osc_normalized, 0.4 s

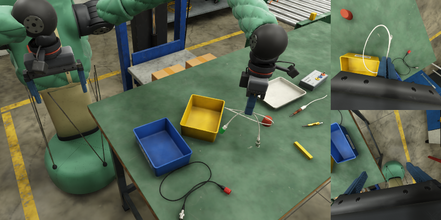R 640 31 260, 0 0 -100, 0 -100 0, 110. L 843 526 186, 10 -8 -99, 74 -66 13, 2. Camera 1246 75 680, -68 30 -67, 40 92 0

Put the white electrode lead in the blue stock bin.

[0.000, 0.001, 0.000, 0.000, 0.000, 0.000, -1.00, -0.163, -0.430, 0.112, -0.118, -0.096, -0.388, 1.00]
